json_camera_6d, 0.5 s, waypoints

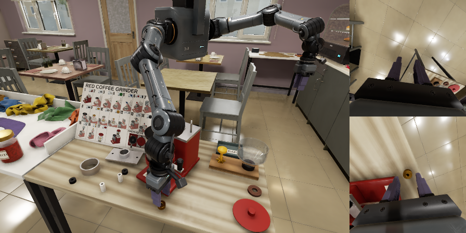R -46 278 644, -1 88 47, -53 40 -75, 43. L 656 -158 979, -1 88 47, -4 47 -88, 34. Base. Camera 1344, 1 -88 -47
{"right": {"position": [-0.046, 0.278, 0.644], "rotation": [0.848, 0.256, -0.464, -0.530, 0.396, -0.750], "gripper": 0.043}, "left": {"position": [0.656, -0.158, 0.979], "rotation": [0.999, 0.024, -0.028, -0.036, 0.468, -0.883], "gripper": 0.034}, "base": [0.000, 0.000, 0.000]}

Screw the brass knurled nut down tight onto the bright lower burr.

{"right": {"position": [-0.048, 0.314, 0.665], "rotation": [0.848, 0.256, -0.464, -0.530, 0.396, -0.750], "gripper": 0.043}, "left": {"position": [0.656, -0.156, 0.981], "rotation": [0.999, 0.023, -0.028, -0.035, 0.469, -0.883], "gripper": 0.034}, "base": [0.000, 0.000, 0.000]}
